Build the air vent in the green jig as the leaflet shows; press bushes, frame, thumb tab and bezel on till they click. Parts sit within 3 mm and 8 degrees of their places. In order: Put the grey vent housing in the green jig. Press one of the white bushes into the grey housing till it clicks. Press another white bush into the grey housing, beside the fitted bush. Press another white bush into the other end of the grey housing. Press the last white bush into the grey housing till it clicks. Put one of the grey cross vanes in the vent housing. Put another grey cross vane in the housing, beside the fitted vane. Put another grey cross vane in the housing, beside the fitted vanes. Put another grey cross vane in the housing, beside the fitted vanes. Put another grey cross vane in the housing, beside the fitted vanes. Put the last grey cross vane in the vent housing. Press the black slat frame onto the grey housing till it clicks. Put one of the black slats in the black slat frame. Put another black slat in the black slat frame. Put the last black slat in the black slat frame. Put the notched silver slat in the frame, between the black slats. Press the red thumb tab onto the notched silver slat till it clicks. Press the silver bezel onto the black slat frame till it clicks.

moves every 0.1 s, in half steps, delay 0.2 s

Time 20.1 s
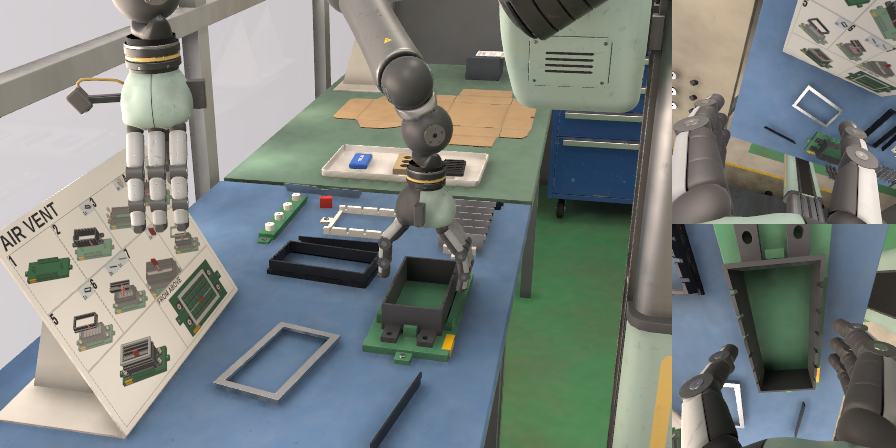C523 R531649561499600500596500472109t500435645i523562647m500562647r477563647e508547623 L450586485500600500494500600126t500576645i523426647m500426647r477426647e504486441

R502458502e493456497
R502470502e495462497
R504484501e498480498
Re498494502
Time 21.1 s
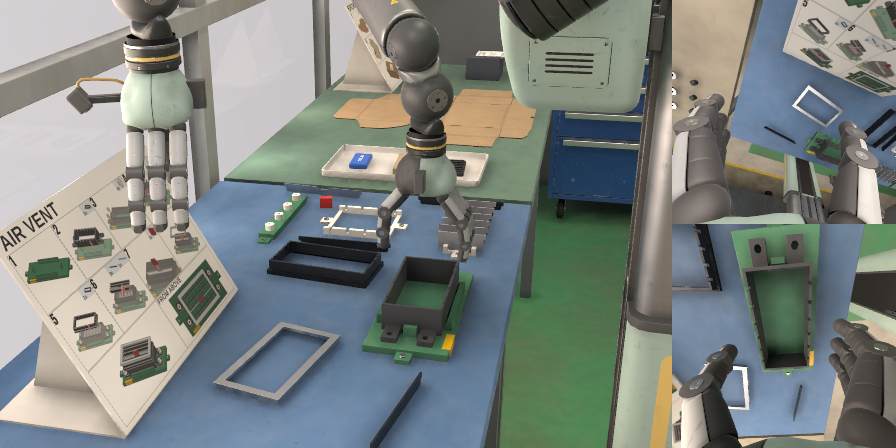C523 R531638561500600499596500472110t500435645i523562647m500562647r477563647e506535622 L450586485500600500494500600126t500576645i523426647m500426647r477426647e504486441

R500500502
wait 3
Ri500503499m500501500r500502499
Rt500497501i500510498m500504500r500510498
Rt500493501i500525492m500508500r500527491
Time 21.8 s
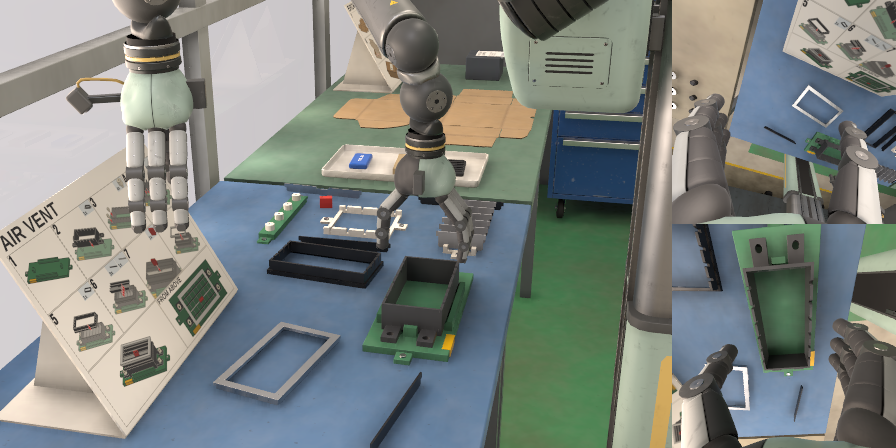C523 R531638561500600500596500472110t500435645i523563647m500562647r477563647e506535622 L450586485500600500494500600126t500576645i523426647m500426647r477426647e504486441

Rt500491500i500533486m500509500r500529489
Rt500493500m500507500r500527486
Ri500514491r500516489
Rt500498500i500507494
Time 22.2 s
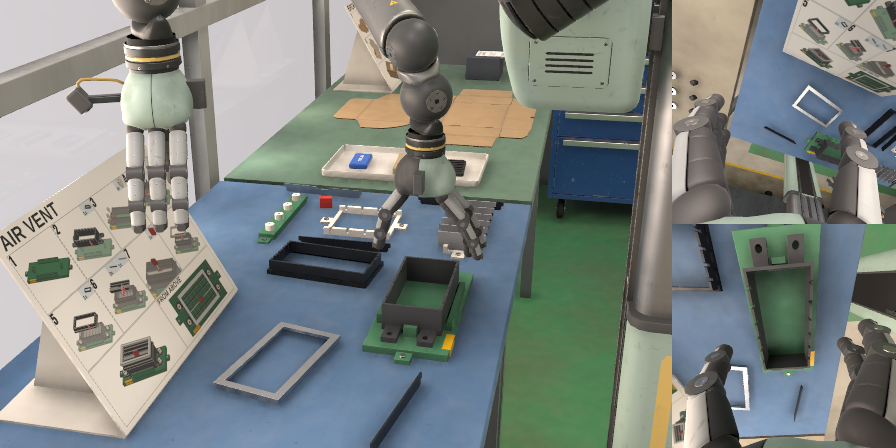C523 R531638561500600500596500472126t500427645i523591637m500572647r477590638e506535622 L450586485500600500494500600126t500576645i523426647m500426647r477426647e504486441

Ri500505496
Rr500504496
R501498506t500504500m500497500r500504497
R495496513t500507500m500493500
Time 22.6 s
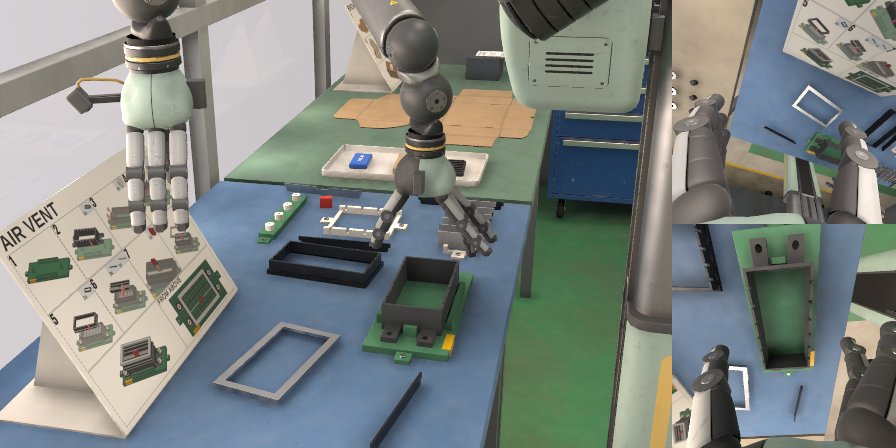C523 R531638561500600500596500472126t500424645i523602629m500574647r477599633e506535622 L450586485500600500494500600126t500576645i523426647m500426647r477426647e504486441

R485496524500504500500t500510500m500491500
R474498534500506500500t500510499m500490499
R465502546500506502500t500509499m500490499
R457506558498506502500t500508500m500490500
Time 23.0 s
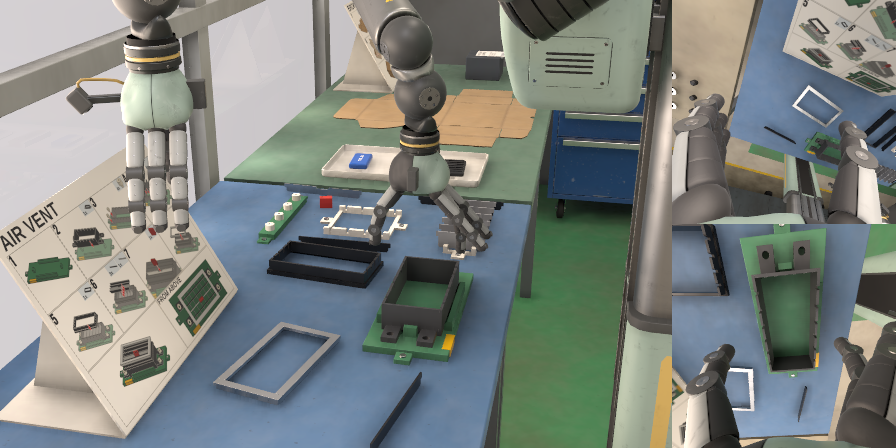C523 R528637565500600500596500471115t500433646i523603629m500565647r477602630e507534626 L450586485500600500494500600126t500576645i523426647m500426647r477426647e504486441

R454510563498508500500t500506500m500490500
R450510566500508500500t500506500m500489500e526490568
R448512566500508500500t500507499m500488498e527486560
R448512566500508500500t500508499m500488493
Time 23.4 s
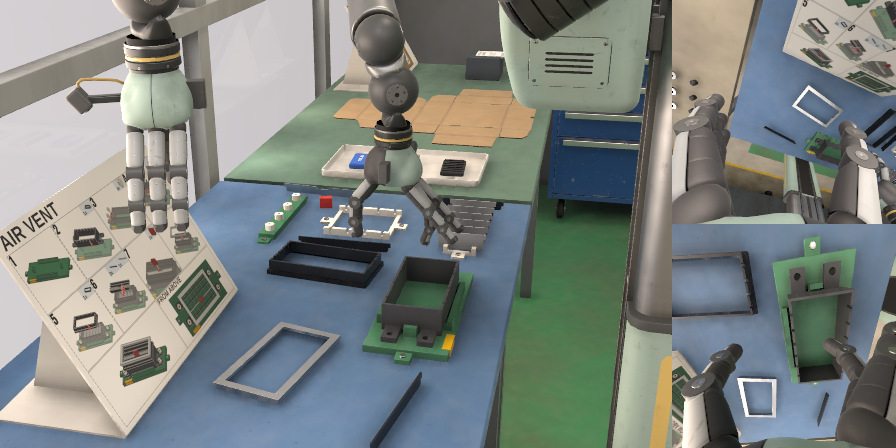C523 R519639576499600499594501466096t500441645i523603629m500554647r477602629e511533641 L450586485500600500494500600126t500576645i523426647m500426647r477426647e504486441

R448514566500510500500t500508499m500489489
R446516566500510502500t500508499m500490486
R448514566500508502500t500509496m500490490
R449514568500508500500t500509493m500490495
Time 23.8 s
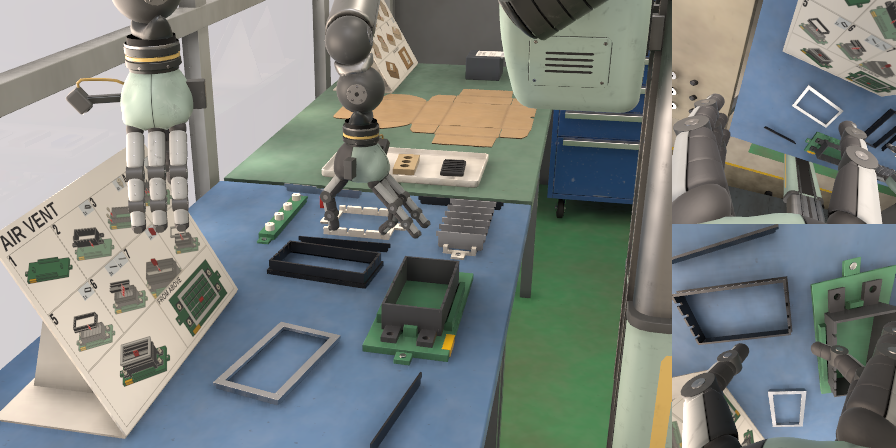C523 R506642592499600499591500459069t500450645i523603629m500536638r477602629e518531653 L450586485500600500494500600126t500576645i523426647m500426647r477426647e504486441

R448514566500508500500t500509490m500496499
R448516566500510500500t500510487m500496500
R450516566500510502500t500510490m500496500e511502514
R448516566500508502500t500509494e503500505
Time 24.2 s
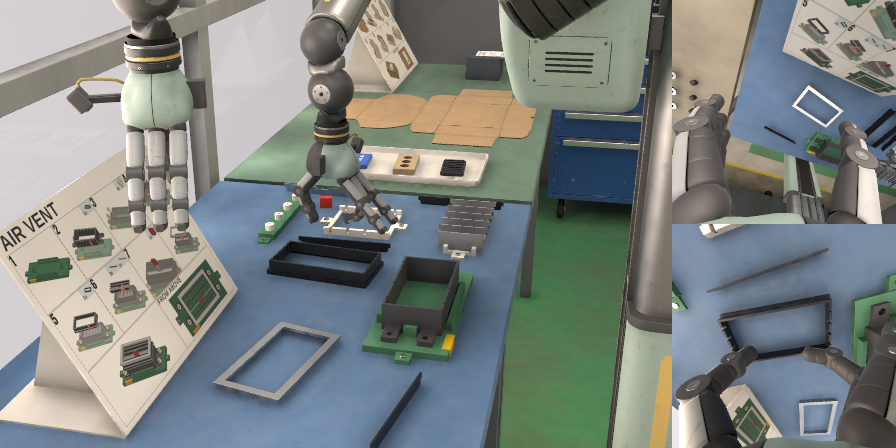C523 R494646607500600499589500454048t500462637i523603629m500527631r477602629e523531661 L450586485500600500494500600126t500576645i523426647m500426647r477426647e504487441

R448516566500508500500t500507499
R448516566500508500500t500503502m500499500
R448516566500508502500t500504501
R450518564500508502500
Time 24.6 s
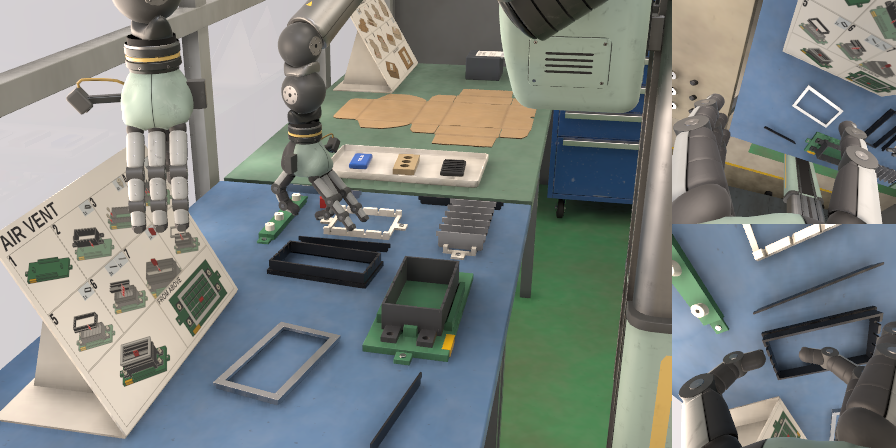C523 R482650622500600500585500448034t500472628i523603629m500523630r477602629e525532663 L450586485500600500494500600126t500576645i523426647m500426647r477426647e504487441

R455518560502508500500
R460514553502508500500
R466510544500506502500
R473510536500504502500
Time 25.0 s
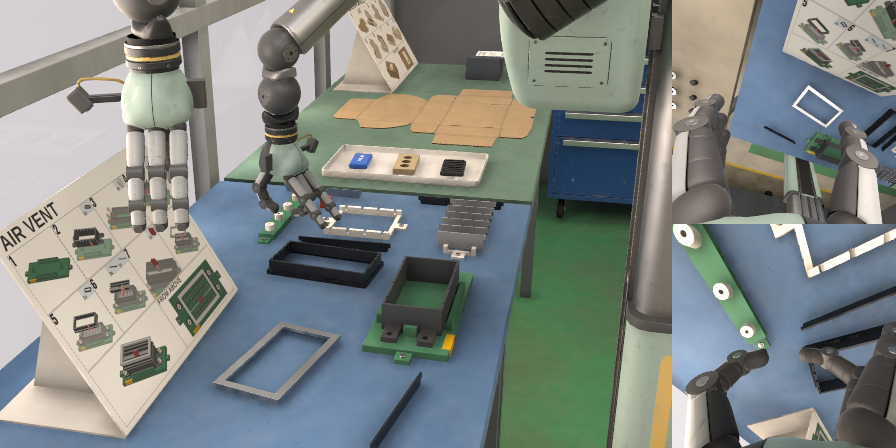C523 R472654636500600500582500443031t500475629i523603629m500523630r477602629e525535663 L450586486500600500494500600126t500576645i523426647m500426647r477426647e504487441

R481510526500504502500
R488506519
R494504511500502500500
R499500504
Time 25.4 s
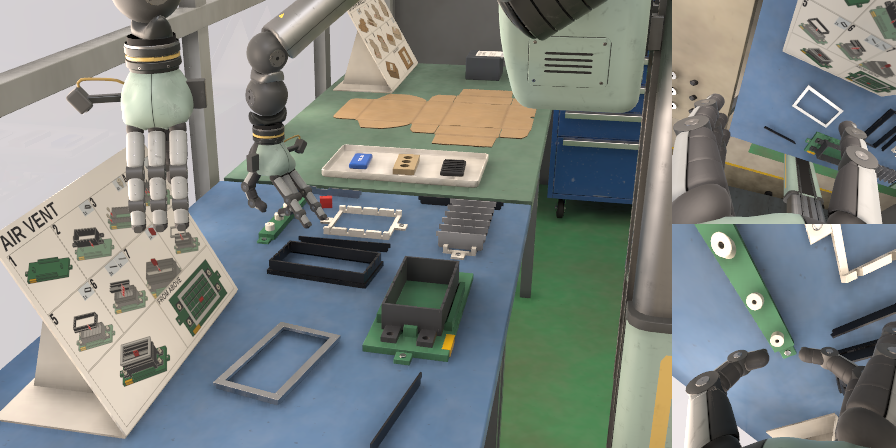C523 R466656643499600500580501440031t500475629i523603629m500523630r477602629e524537661 L450586485500600500494500600126t500576645i523426647m500426647r477426647e504487441

hold
hold
hold
hold
hold
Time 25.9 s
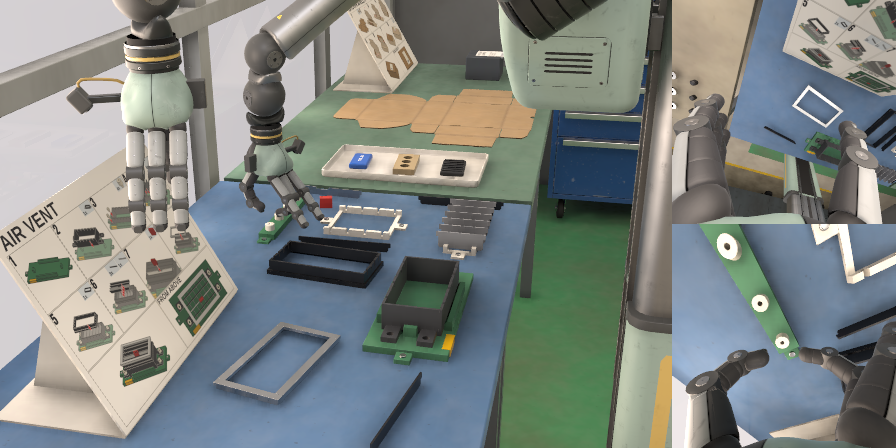C523 R465656644499600500580501440031t500475629i523603629m500523630r477602629e523538660 L450586485500600500494500600126t500576645i523426647m500426647r477426647e504487441

hold
R502506500
R500516500
R502524500
R502524500
R502520502
R502514502
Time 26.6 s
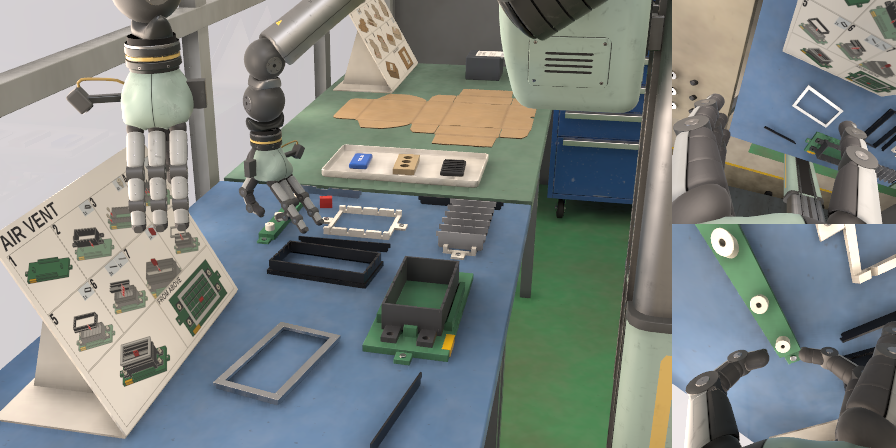C523 R465660644500600500580501440031t500475629i523603629m500523630r477602629e523540659 L450586485500600500494500600126t500576645i523426647m500426647r477426647e504487441

hold
hold
hold
Rt500502500m500497500
